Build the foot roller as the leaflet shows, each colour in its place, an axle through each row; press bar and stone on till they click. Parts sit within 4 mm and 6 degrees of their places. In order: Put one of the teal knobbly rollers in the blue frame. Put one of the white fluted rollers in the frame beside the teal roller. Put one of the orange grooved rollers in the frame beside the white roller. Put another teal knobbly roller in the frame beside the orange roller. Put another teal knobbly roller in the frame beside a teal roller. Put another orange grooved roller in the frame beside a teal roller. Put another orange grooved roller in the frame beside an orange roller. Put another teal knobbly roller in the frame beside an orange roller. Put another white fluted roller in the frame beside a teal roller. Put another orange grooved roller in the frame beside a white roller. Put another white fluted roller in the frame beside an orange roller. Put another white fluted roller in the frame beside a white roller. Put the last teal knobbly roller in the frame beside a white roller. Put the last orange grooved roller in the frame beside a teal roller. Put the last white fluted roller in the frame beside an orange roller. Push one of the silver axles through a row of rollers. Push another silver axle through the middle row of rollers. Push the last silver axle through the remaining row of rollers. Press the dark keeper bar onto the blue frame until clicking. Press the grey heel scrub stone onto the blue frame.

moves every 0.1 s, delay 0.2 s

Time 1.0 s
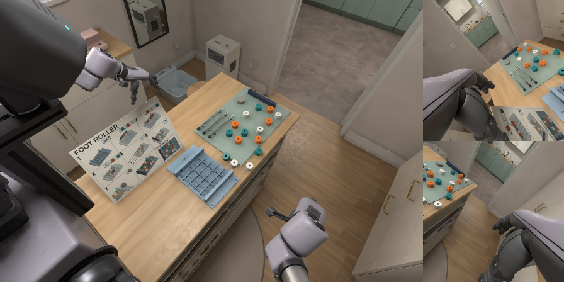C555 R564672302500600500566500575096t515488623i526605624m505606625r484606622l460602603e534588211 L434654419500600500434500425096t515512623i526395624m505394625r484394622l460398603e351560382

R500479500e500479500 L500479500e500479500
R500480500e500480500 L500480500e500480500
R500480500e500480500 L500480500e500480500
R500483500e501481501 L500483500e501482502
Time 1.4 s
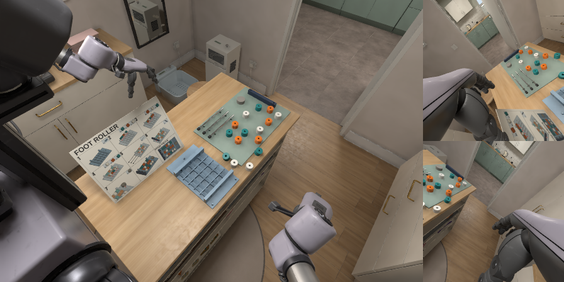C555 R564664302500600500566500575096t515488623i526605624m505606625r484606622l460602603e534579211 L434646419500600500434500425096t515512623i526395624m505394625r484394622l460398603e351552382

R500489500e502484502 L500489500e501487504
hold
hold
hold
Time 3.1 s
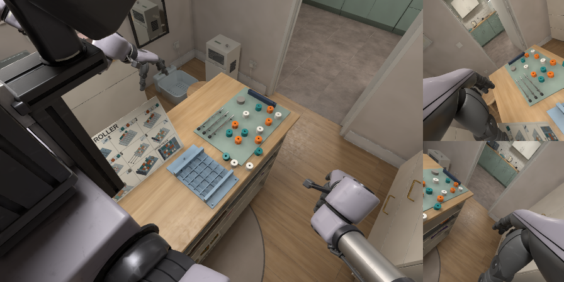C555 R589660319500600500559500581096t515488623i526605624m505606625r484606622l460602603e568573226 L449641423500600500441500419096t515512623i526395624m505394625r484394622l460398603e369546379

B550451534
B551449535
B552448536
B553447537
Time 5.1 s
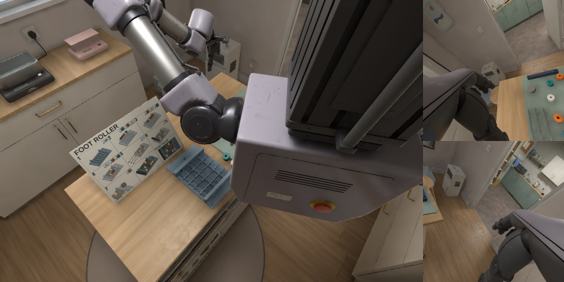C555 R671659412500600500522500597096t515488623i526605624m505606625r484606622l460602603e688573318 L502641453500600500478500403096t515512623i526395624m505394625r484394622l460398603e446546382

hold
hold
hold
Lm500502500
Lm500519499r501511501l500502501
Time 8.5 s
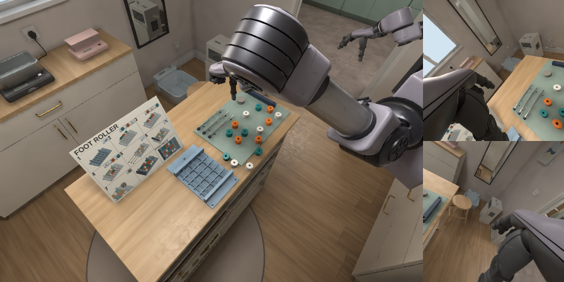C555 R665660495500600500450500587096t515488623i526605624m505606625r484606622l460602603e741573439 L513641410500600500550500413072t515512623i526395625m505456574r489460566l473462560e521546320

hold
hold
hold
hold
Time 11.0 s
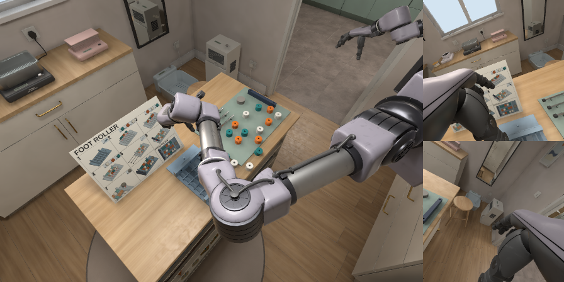C555 R665660496500600500450500586096t515488623i526605624m505606625r484606622l460602603e741573439 L471670382525595520584489447072t515512623i526395625m505456574r489460566l473462560e513612284

L519563490500500483500
L526564494500504483500
L530561501501511485500
L530551506501519489500
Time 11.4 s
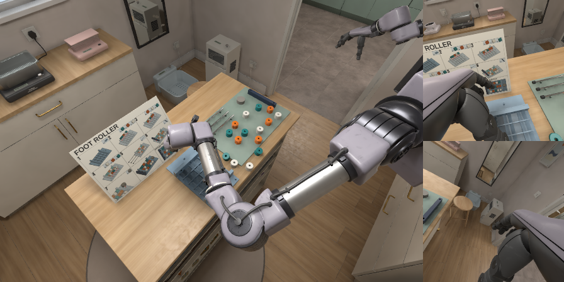C555 R665660496500600500450500586096t515488623i526605624m505606625r484606622l460602603e741573439 L478693379545587520580471447072t515512623i526395625m505456574r489460566l473462560e521638286

L528541509503525494500
L524531511505528497500
L521523512507528499500
L518516514508528501500
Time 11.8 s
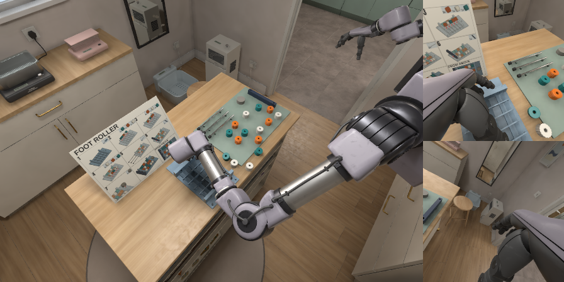C555 R665660496500600500450500586096t515488623i526605624m505606625r484606622l460602603e741573439 L491711381559581506555466424072t515512623i526395625m505456574r489460566l473462560e529656298

L517512515510528502500
L517509516512527502500
L517507517513526502500
L516505517513524502500
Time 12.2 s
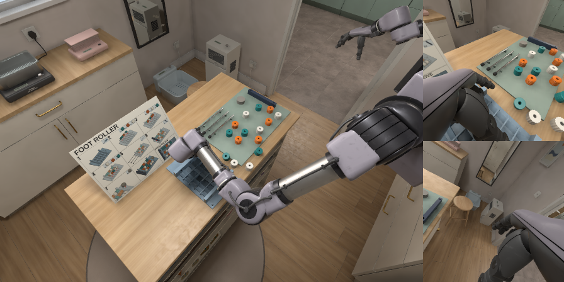C555 R664660496500600500450500586096t515488623i526605624m505606625r484606622l460602603e741573439 L498716387558581495521479404072t515512623i526395625m505456574r489460566l473462560e532662310

L515503517514522502500
L515501517514520502500
L514500516513518502500
L513500516513516501500
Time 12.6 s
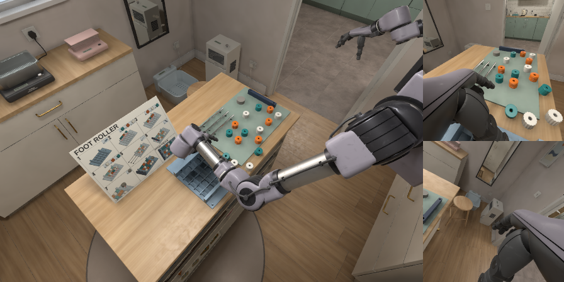C555 R665660496500600500450500586096t515488623i526605624m505606625r484606622l460602603e741573439 L505718394553584493489499401072t515512623i526395625m505456574r489460566l473462560e533665321

L512500514512514501500
L510499512510512501500
L508498510509510501500
L507498509507508501500
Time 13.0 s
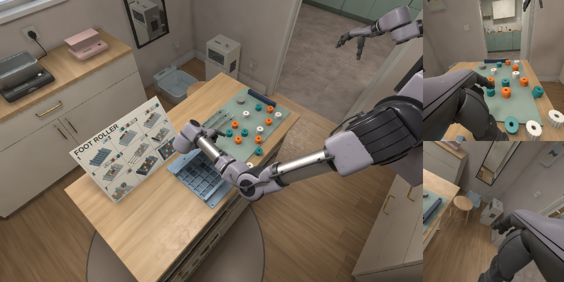C555 R665660496500600500450500586096t515488623i526605624m505606625r484606622l460602603e741573439 L509718400551586497469515406072t515512623i526395625m505456574r489460566l473462560e534665328

L505499506505505500500
L503499504503503500500
hold
L500500500
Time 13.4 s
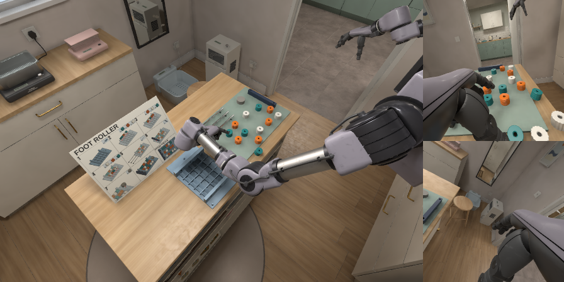C555 R665660496500600500450500586096t515488623i526605624m505606625r484606622l460602603e741573439 L512717403550587500461522411072t515512623i526395625m505456574r489460566l473462560e535665331

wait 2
L500513500t500499500i500502500
L500526500t500496501i500505501
L501532500t500492501i499507501
L500527500t500490501i499509501
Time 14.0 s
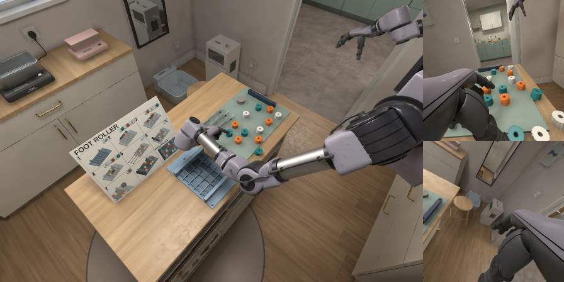C555 R664660496500600500450500586096t515488623i526605624m505606625r484606622l460602603e741573439 L511721403550587499460522411070t515511623i526397625m505456574r489460566l473462560e535665334

L499516500t500489500i499510500
Lt500490500i499510500
Lt500490500i499510500
L500500500i499510500
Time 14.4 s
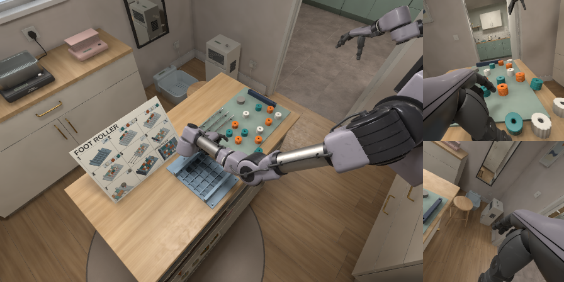C555 R665660496500600500450500586096t515488623i526605624m505606625r484606622l460602603e741573439 L512730403550587500461522411051t515499624i525409626m505456574r489460566l473462560e535664340

Lt500494500i500504500
Lt500496500i500504500
Lt500496500
Lt500498500i500504500
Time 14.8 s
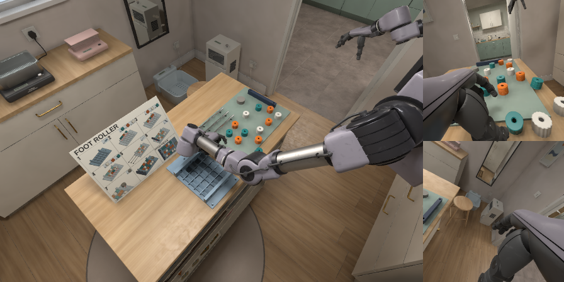C555 R665660496500600500450500586096t515488623i526605624m505606625r484606622l460602603e741573439 L511730403550587500460522411037t515489624i524418626m505456574r489460566l473462560e535664340

Lt501486499i499516498m500500498r500500498l500500498
L504504497t499500500i500500499m500500501r500500499l500500499
L510510493t499502500i500496500m500500501r500500501
L513515491501500500500m500500501r500500501l500500501
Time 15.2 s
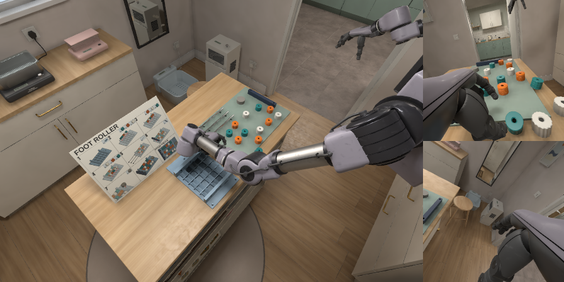C555 R664660496500600500450500586096t515488623i526605624m505606625r484606622l460602603e741573439 L512730403550587500460522411023t516481624i523429625m505456573r489460565l473462559e536665339

L512518492t500502500
L508518495i500499500
L504518498
L501512500
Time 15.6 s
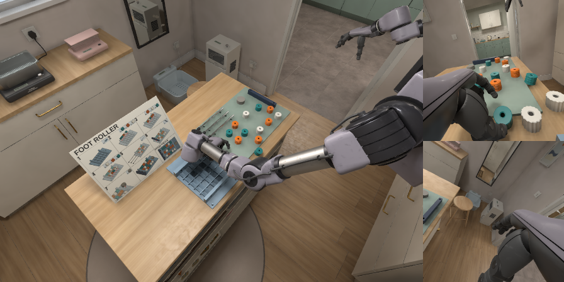C555 R665660496500600500450500586096t515488623i526605624m505606625r484606622l460602603e741573439 L517737400550587500460523411033t515486624i523421626m505456574r489460566l473462560e539668337

hold
L499501500500500500500
hold
hold
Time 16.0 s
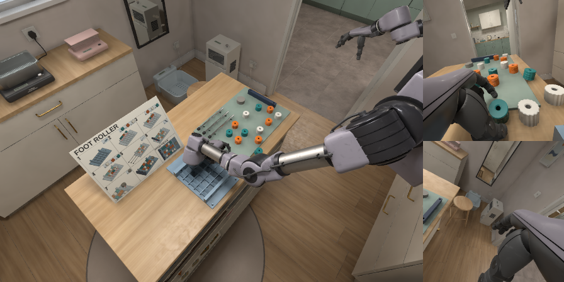C555 R665660496500600500450500586096t515488623i526605624m505606625r484606622l460602603e741573439 L517741400550587500461523411033t515487624i523421625m505456574r489460566l473462560e538667340

hold
Lt500496500i500504500
Lt500492500i499507500
Lt500490500i499510500
Lt500499500i500501500
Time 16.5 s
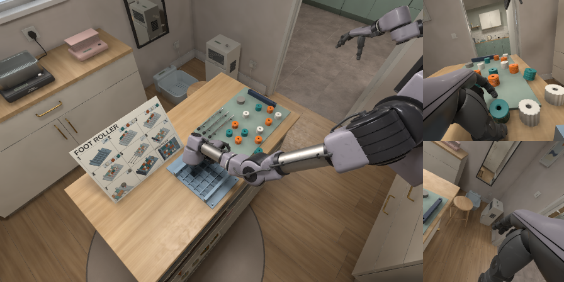C555 R665660496500600500450500586096t515488623i526605624m505606625r484606622l460602603e741573439 L517741400550587501461523411030t515485624i523423626m505456574r489460566l473462560e538667340

Lt501495499i500505499m500500499r500500499l500500499
Lt501500500i500502500m500501500r500499500l500500501
Lt500497500i500504500m500500501r500500501l500500501
Lt500499500i500500501m500500501r500500501l500500501
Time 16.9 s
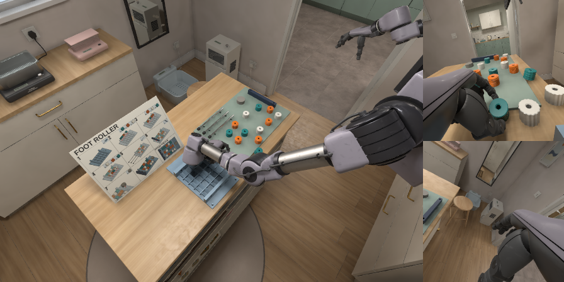C555 R665660496500600500450500586096t515488623i526605624m505606625r484606622l460602603e741573439 L517741400550587500461523411020t515478624i523430625m505456574r489460566l473462559e538667340

Lt500495499i500504499m500500498r500500498l500500498
Lt500496499i500503499m500500497r500500497
Lt500495500i500506499m500500497r500500497l500500497
Lm500500497r500500497l500500497
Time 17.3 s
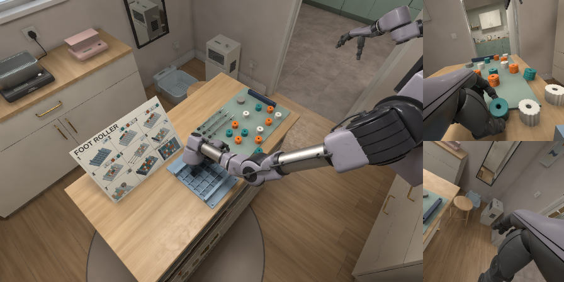C555 R665660496500600500450500586096t515488623i526605624m505606625r484606622l460602603e741573439 L517741400550587500461523411019t515477624i522431626m505457573r489460565l473462559e538667340

Lt501494499m500500497r500500497
Lt501493499i500506499m500500497r500500497l500500498
Lm500500497r500499498l500499498
L500497500t501493499i499507498m500500497r500499498
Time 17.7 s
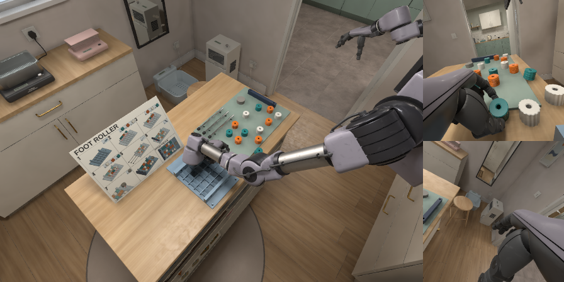C555 R665660496500600500450500586096t515488623i526605624m505606625r484606622l460602603e741573439 L517741400550587500461523411018t515477624i522431626m505457570r489460561l473462556e538667340

L500491500m500499498
L499486504502500507500m500499498r500499498l500499499
L497483512506500517500t501492498i499507498
L498484519509500523500l500499498
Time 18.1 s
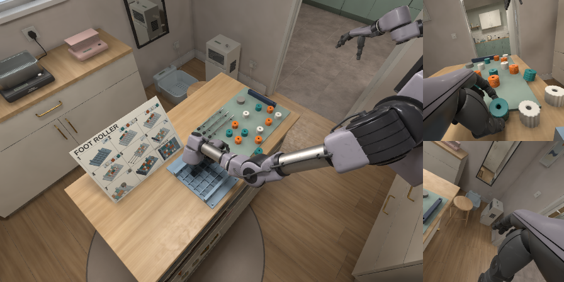C555 R665660496500600500450500586096t515488623i526605624m505606625r484606622l460602603e741573439 L517738400549587500460523411018t515477624i522431625m505456566r488459559l473461554e539668335

L497486523511500525500t502491498i499509498m500500499r500500499
L497490524511501525500t502490498m500500498r500499499
L496495524510501526500t502489498i499511497r500499499l500499499
L495499524510500526500t502488498i499512497r500499499
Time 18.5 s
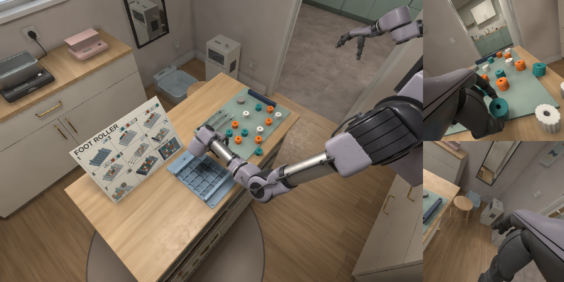C555 R665660496500600500450500586096t515488623i526605624m505606625r484606622l460602603e741573439 L514732408518598512453519414018t514476624i522431625m505456565r488458557l472460552e547674326

L495501524510500526500
L496503524510501526500m500499499r500500499
L496505524510501525500
L497509518508500520500
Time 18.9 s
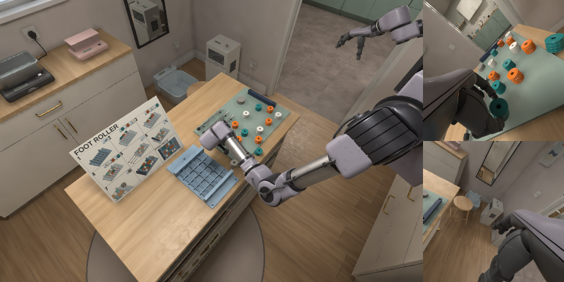C555 R665660496500600500450500586096t515488623i526605624m505606625r484606622l460602603e741573439 L510732418483595525446513417018t514476624i522432625m505456563r488457556l472459551e557679328

L498513508
L501514500
L505512495
L508510493497500498500
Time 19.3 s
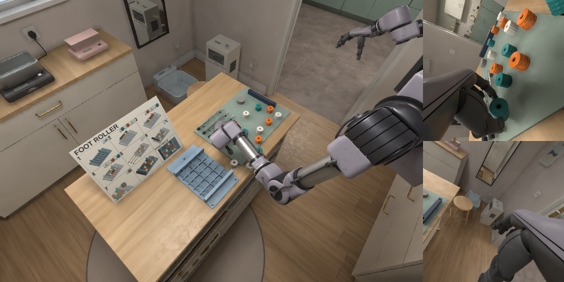C555 R665660496500600500450500586096t515488623i526605624m505606625r484606622l460602603e741573439 L509735425463587533444508418018t514476624i522432625m505455563r488457556l472459551e563681330

L507508494493500493500
L503507498489500488500
L499503501486500483500
L498503502483500480500t505488498
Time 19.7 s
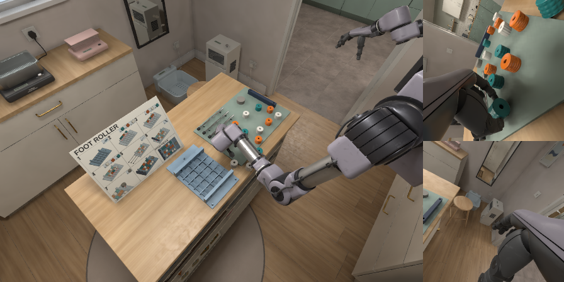C555 R665660496500600500450500586096t515488623i526605624m505606625r484606622l460602603e741573439 L511739422468590528444506417018t513476624i522432625m505455563r488457556l472459551e562680332

L497503502481500480500
L497504502481500480500
L498504502481500479500
L499499500486500484500
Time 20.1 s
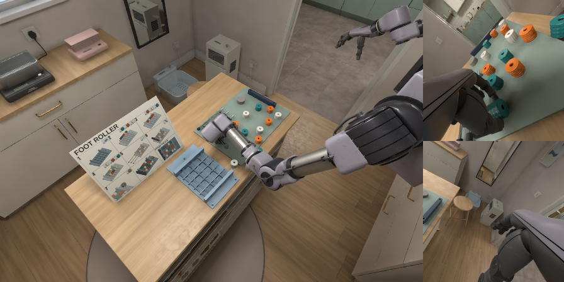C555 R664660496500600500450500586096t515488623i526605624m505606625r484606622l460602603e741573439 L510739423492599507445501416018t514476624i522432625m505455563r488457556l472459551e552673348

L501491499492500492500
L498482493498500498500t502489498i499510498
L490474489501500501500t501493499i499506499m500501501
L481474479502500503500t501494499m500501502r500501502l500501501
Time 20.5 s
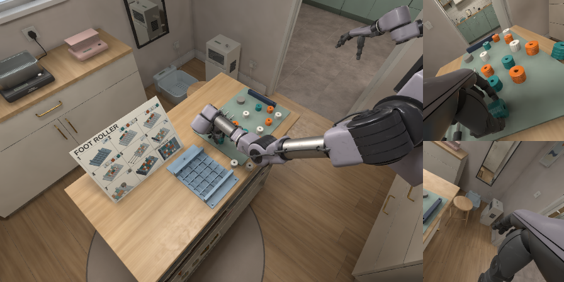C555 R665660496500600500450500586096t515488623i526605624m505606625r484606622l460602603e741573439 L511737423510599491445498417018t516476625i522432625m505455563r488457556l472459551e546666355

L475477471503500503500t501493498i499508498
L467484462504500504500t501491498i499509498
L462492457505500505500t501490498i499510497m500500499r500500499l500500499
L460498454505500505500t502489498i499511497r500499499
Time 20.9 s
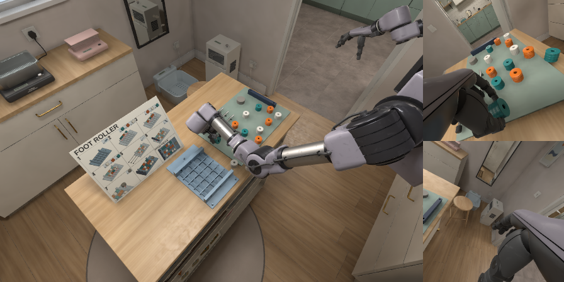C555 R665660496500600500450500586096t515488623i526605624m505606625r484606622l460602603e741573439 L502727413506600494445498416018t516476624i522431626m505456564r488458557l472460552e541668342

L460500454505500505500t502490498i499510497
L462500457505500505500t501494499i499506499
L463501458504500505500t501494499i499505499m500500502r500501501l500500501
L469502464504500504500r500501502l500500502
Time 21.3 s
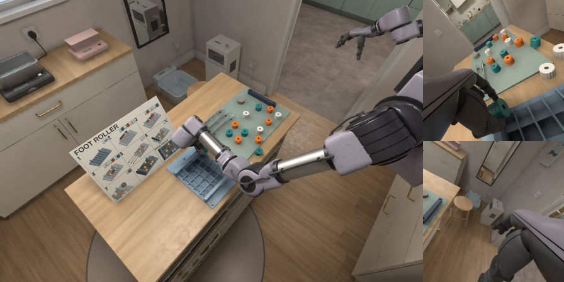C555 R665659496500600500450500586096t515488623i526605624m505606625r484606622l460602603e742573439 L486725395498600502445500416018t516477624i522432625m505456563r488457557l472460551e532664325

L472504468503500504500m500500502l500501502
L476507472502500503500m500500502
L481510478502500502500
L487508485
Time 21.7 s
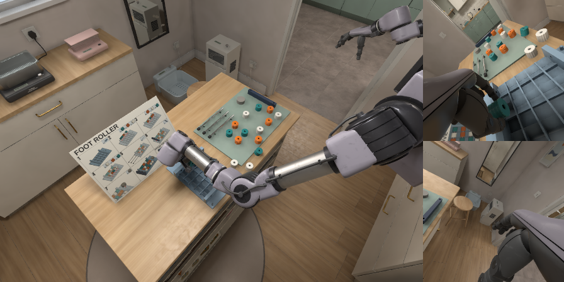C555 R664660496500600500450500586096t515488623i526605624m505606625r484606622l460602603e741573439 L473727380492599507445501417018t515477624i522431626m505456565r488458558l473461553e527658318

L494504493
Li499507499r500500501
Li499506499
Ll500500501
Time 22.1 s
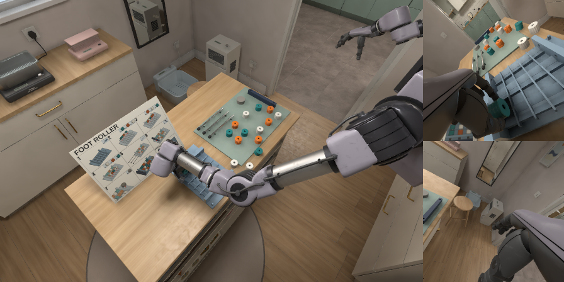C555 R665660496500600500450500586096t515488623i526605624m505606625r484606622l460602603e741573439 L468729375491599508445502417018t515477624i522431626m505456567r488458558l473461553e525657319

L500503500502500502500
L499506499504500505500
L498508499504500505500
L497507502
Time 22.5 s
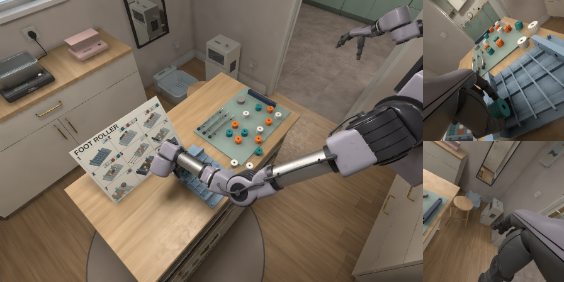C555 R664660496500600500450500586096t515488623i526605624m505606625r484606622l460602603e741573439 L468730375489599510445502417018t515477624i522431626m505456567r488458559l473461554e526657317

L497508503
L498511502
L500513500
L501512500
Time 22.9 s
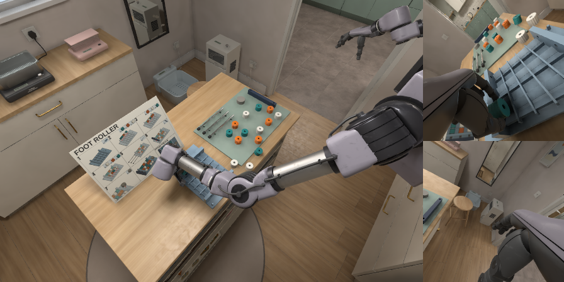C555 R665660496500600500450500586096t515488623i526605624m505606625r484606622l460602603e741573439 L467733376486598513445503417018t516477624i522431626m505456567r488458559l473461554e526658321

L501508500
hold
hold
hold
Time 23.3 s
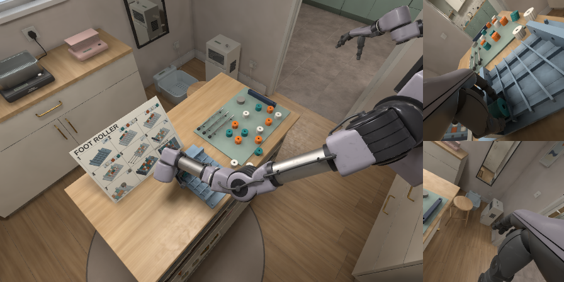C555 R665660496500600500450500586096t515488623i526605624m505606625r484606622l460602603e741573439 L467738376486598513445503417018t516477624i522431626m505456567r488458559l473461554e526658324

Lt500496499i499504499
Lt500499500i500501500
Lt500501500i500499500
hold
Lt500501500i500499500
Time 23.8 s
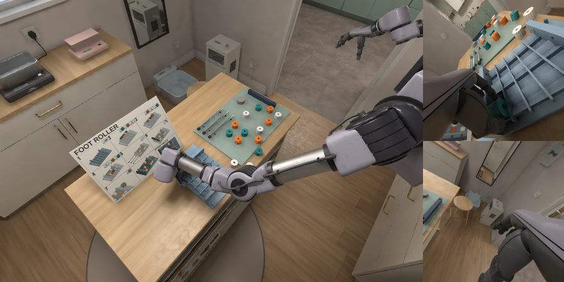C555 R665660496500600500450500586096t515488623i526605624m505606625r484606622l460602603e741573439 L467738376486598513445503417019t515478625i522431626m505456567r488458559l473461554e526658324

Li500499500
Lt500503500i500497500
Lt500506500i500493500m500500503r500501502l500501502
Lt500508500i501491500m500501505r500501504l500501503
Lm500501505r500501505l500501504
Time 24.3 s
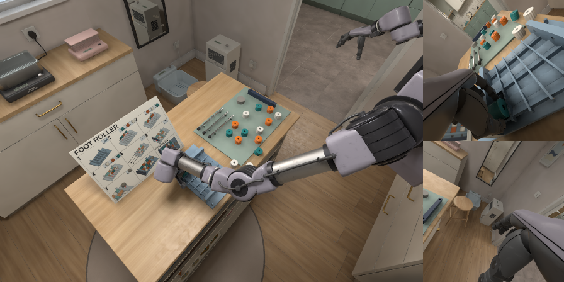C555 R665660496500600500450500586096t515488623i526605624m505606625r484606622l460602603e741573439 L467738376486598513445503417025t515481625i523426626m505456567r488458560l473461555e526658324

Lt500503500i500497500m500500504r500501504
Ll500500502
Lm500500502
Lr500500501l500500501
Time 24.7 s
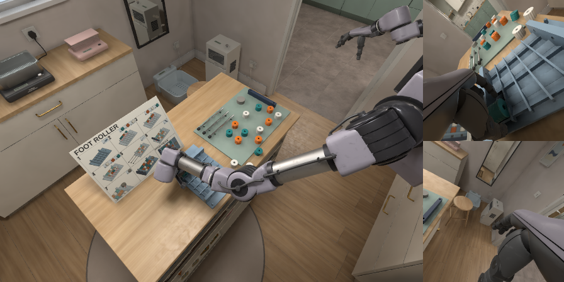C555 R665660496500600500450500586096t515488623i526605624m505606625r484606622l460602603e741573439 L467738376486598513445503417034t515487625i523420626m505456573r489460565l473462558e526658324

L500498500
L504487500
L511479502499500499500
L527482505497500496500
L540491510494500492500
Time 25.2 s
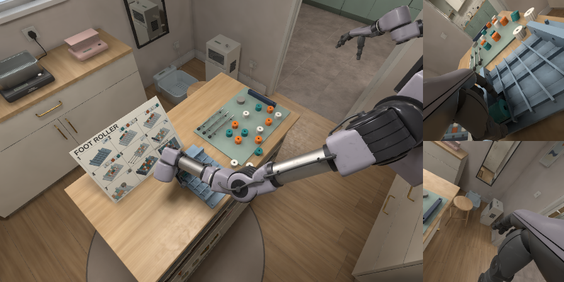C555 R664660496500600500450500586096t515488623i526605624m505606625r484606622l460602603e741573439 L468734376485598512445502417034t515487625i523420626m505457574r489460566l473462559e527659317

L551498512492500490500
L557500514491500489500
L560500513490500489500
L560500514490500488500
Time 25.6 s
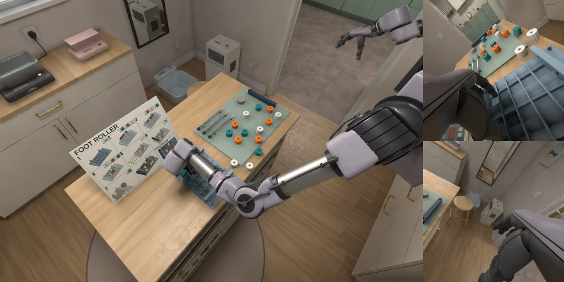C555 R664660496500600500450500586096t515488623i526605624m505606625r484606622l460602603e741573439 L486731380496600503445500416034t515487625i523420626m505457574r489460566l473462560e534664311

L559500514491501488500
L556501513491501489500
L555501513491500490500
L551500512492500490500
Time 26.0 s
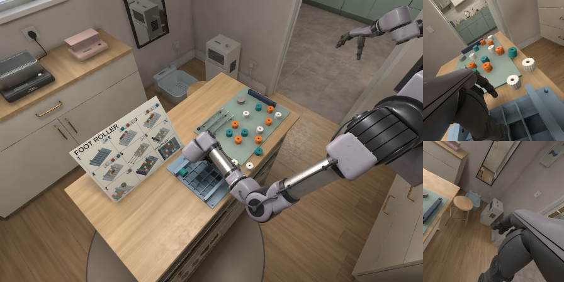C555 R664660496500600500450500586096t515488623i526605624m505606625r484606622l460602603e741573439 L510731385511599490444498417034t515487625i523420626m505457574r489460566l473462560e544672313

L544500510493500491500
L538500509493500493500
L533500508495500495500
L526500506497500496500
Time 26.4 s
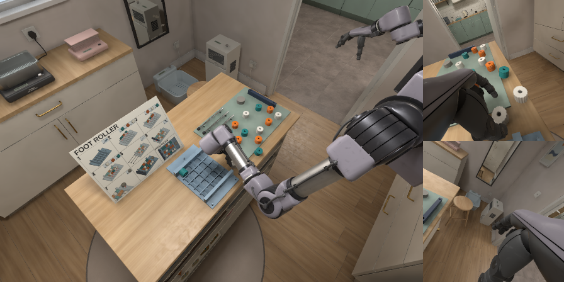C555 R664660496500600500450500586096t515488623i526605624m505606625r484606622l460602603e741573439 L531731389524595479444495417034t515487625i523420626m505457574r489460566l473462560e555678319

L515500503
hold
L500500500
hold
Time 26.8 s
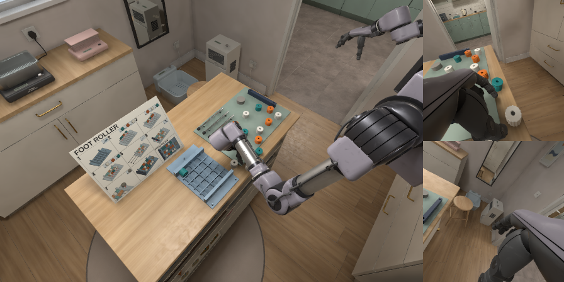C555 R665660496500600500450500586096t515488623i526605624m505606625r484606622l460602603e741573439 L540731391528593475444495417034t515487625i523420626m505457574r489460566l473462560e560680321

L501502499
L506507494500501500500
L511514490
L512518490
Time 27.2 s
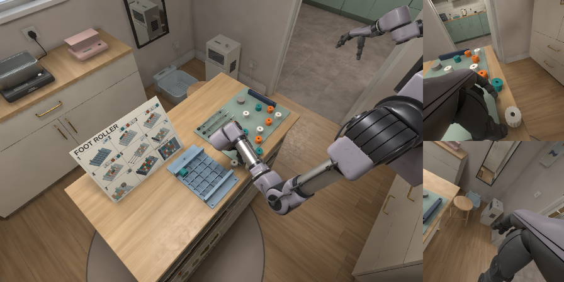C555 R664660496500600500450500586096t515488623i526605624m505606625r484606622l460602603e741573439 L540731391528593475444495417034t515487625i523420626m505457574r489460566l473462560e560680320

L508520492
L504519496
L502516498
L500509500
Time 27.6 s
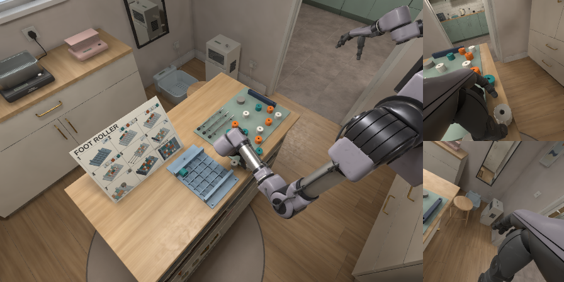C555 R665660496500600500450500586096t515488623i526605624m505606625r484606622l460602603e741573439 L545738387528593475443495418034t515487625i523420626m505457574r489460566l473462560e564682318

hold
hold
hold
L500500500
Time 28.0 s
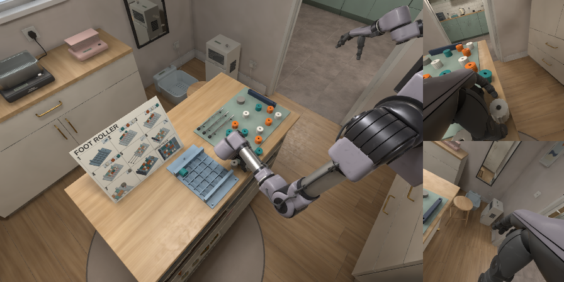C555 R665660496500600500450500586096t515488623i526605624m505606625r484606622l460602603e741573439 L545742387528593475443495418034t515487625i523420626m505457574r489460566l473462560e565682319

Lt500498500i500503500
Lt500495500i499506500
Lt500491500i499509500
Lt500489500
Lt500496500i499507500
Lt500496500
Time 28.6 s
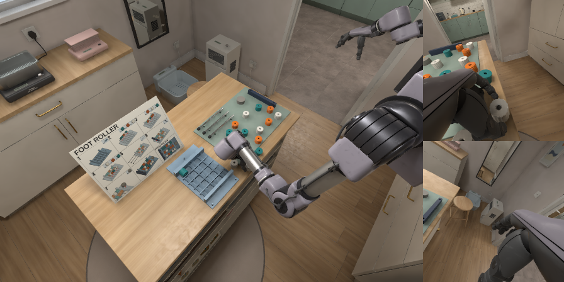C555 R665660496500600500450500586096t515488623i526605624m505606625r484606622l460602603e741573439 L545742387528593475443495418024t515481625i523427626m505457574r489460566l473462560e565682319

Lt500498499i499505499
Lt501492498i500507497m500500498r500500499l500500499
Lt501488497i499511496m500500497r500500497l500500497
Li499511497m500500497
